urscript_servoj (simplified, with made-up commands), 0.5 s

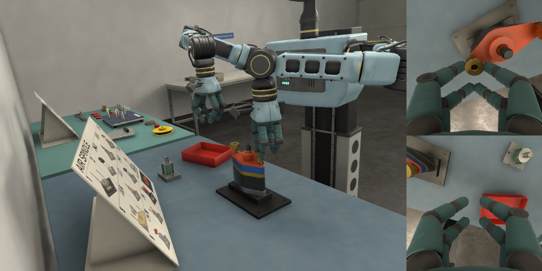R joints 121 36 -111 105 114 -82 140, 442 -117 1065, 0 0 -100, 23 -97 0, 15, tips 19 -16 131, 19 16 131, -19 16 131, -19 -16 131. L joints 89 39 -83 101 -89 97 -63, 470 137 1017, 0 0 -100, -57 -82 0, 22, tips 18 20 131, 19 -19 131, -19 -6 127, -19 7 126. Torso joints 714. Base. Camera 1025 597 1297, -58 -76 -30, -77 63 -11
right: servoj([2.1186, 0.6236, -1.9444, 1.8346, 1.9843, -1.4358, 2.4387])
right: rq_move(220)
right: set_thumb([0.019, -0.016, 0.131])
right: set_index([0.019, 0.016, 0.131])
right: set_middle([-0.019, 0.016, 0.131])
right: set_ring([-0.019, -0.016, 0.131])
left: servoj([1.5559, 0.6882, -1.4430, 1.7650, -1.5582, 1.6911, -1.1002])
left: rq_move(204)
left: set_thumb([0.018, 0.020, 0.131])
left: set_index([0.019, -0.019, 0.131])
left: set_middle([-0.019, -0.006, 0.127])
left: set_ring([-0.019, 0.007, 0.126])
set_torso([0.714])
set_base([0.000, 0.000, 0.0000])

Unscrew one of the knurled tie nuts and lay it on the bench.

right: servoj([2.1260, 0.6213, -1.9482, 1.8317, 1.9911, -1.4360, 2.4354])
right: rq_move(219)
right: set_thumb([0.019, -0.015, 0.131])
left: servoj([1.5936, 0.6241, -1.4689, 1.7311, -1.5318, 1.6808, 0.1586])
left: rq_move(237)
left: set_thumb([0.018, 0.009, 0.127])
left: set_index([0.019, -0.002, 0.124])
left: set_middle([-0.019, -0.003, 0.125])
left: set_ring([-0.019, 0.004, 0.125])
set_torso([0.712])
set_base([0.000, 0.000, -0.0001])
